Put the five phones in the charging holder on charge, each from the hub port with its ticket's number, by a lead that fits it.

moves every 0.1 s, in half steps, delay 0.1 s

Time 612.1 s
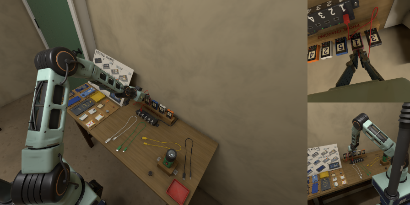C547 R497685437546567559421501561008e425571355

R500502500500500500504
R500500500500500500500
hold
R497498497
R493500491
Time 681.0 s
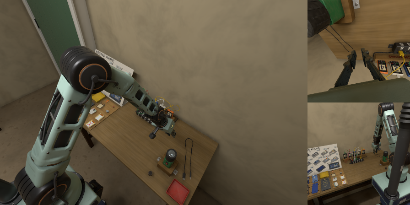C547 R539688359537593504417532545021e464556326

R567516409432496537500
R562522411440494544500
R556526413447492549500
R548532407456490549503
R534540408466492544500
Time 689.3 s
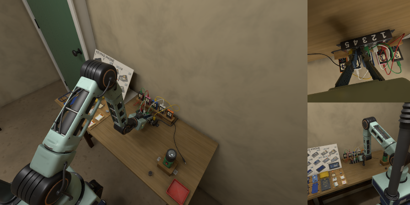C547 R503705406551555566421501561015e457579354

R502500501
hold
hold
R500502500500500500510
R500502500500500500505
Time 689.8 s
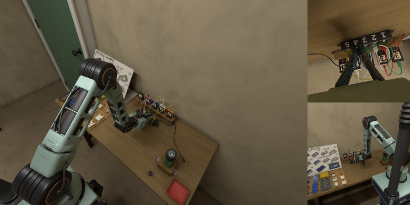C547 R503705406550558565421501561019e457577353

hold
hold
R499498497
R492496492
R487494479498500499500
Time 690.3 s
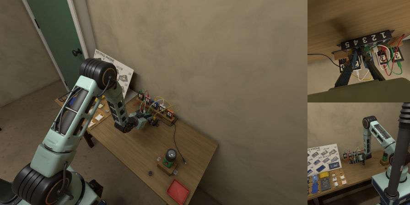C547 R502705405550558564421501561020e457577353

R484492467496500500500
R500490454489498500500
R530488445478496500500
R555488443467492501500
R564490442454488502500
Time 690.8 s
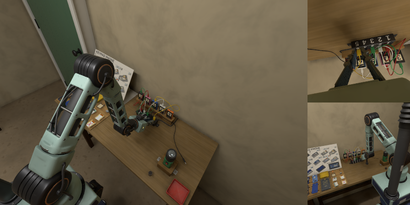C547 R507702393548567556419511557020e457568346

R568490442441484501500
R565490443436480501500
R563492444436476503500
R566494441433474504500
R565498438431472508500
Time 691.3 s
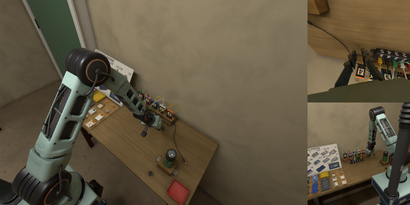C547 R526699377539590517409535524020e458562339

R561500439433470509500
R562502435434470511500
R558506435434472511500
R556508435435474514500
R551510435439476516500
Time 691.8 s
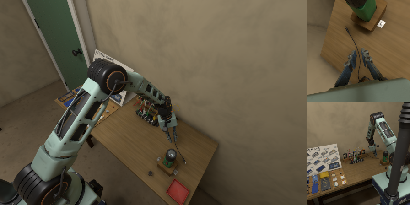C547 R543700359531590469406525477020e470575344

R550514432445480516503
R547516431453486513500
R538520440466492509500
R529526452478494506500
R518526468488496503500
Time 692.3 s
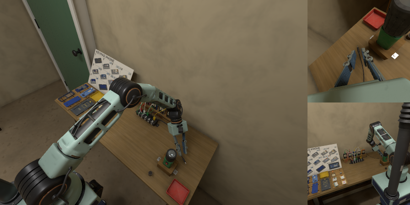C547 R554705343526576440408501461023e480594348

R506520485
R502514496
R500506500
R500502500
hold
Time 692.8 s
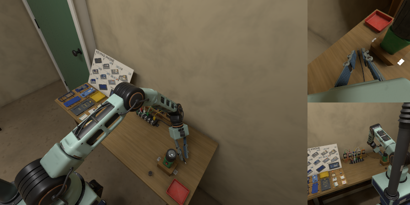C547 R555708341527574439408500460023e481597348

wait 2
R501502498
R503506497
R507512494
R509516493
R507520494
R504520500
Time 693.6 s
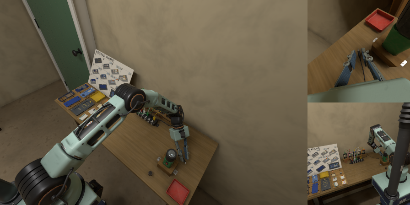C547 R557711339526574439408500460023e483600348

R502516501
R500510500
hold
hold
R500508500500500500490
R500508500500500500490
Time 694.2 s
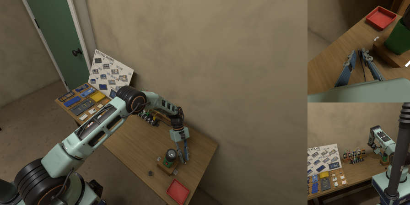C547 R557713340527574438408500460023e483602349

R500508500502500501490
hold
hold
hold
R500508500500500500485
